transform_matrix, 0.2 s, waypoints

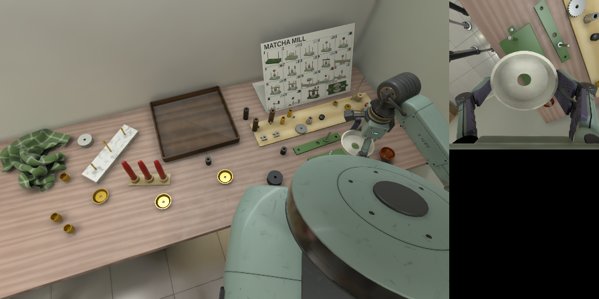R 524 -155 183, -1 0 -100, 100 -9 -1, 100. Base. Camera 6 184 941, 50 8 -86, 15 -99 -1
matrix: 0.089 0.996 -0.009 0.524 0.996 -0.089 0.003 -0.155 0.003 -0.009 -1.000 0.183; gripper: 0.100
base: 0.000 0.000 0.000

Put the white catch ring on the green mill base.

matrix: 0.141 0.990 0.000 0.518 0.990 -0.141 0.000 -0.197 0.000 0.000 -1.000 0.185; gripper: 0.098
